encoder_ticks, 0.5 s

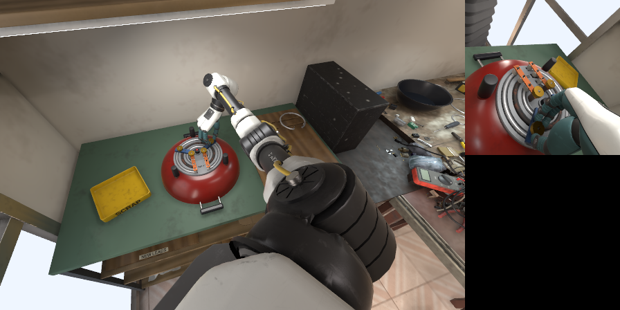R joints 39 38 55 67 -104 -93, 471 -449 132, 1 0 -100, 17 99 1, 17, tips 16 30 124, 24 63 125, 7 62 125, -10 43 56, -22 41 51. Torso joints 455. Base. Head -51 51. Camera 40 -65 732, 40 -49 -78, -78 -63 0
2491,2476,2679,2805,866,987,17,16,30,124,24,63,125,7,62,125,-10,43,56,-22,41,51,455,0,0,2048,1468,2627

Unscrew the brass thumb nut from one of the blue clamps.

2507,2467,2661,2784,847,959,2,15,44,120,22,56,123,6,57,122,-10,43,56,-21,41,51,455,0,0,2048,1468,2627
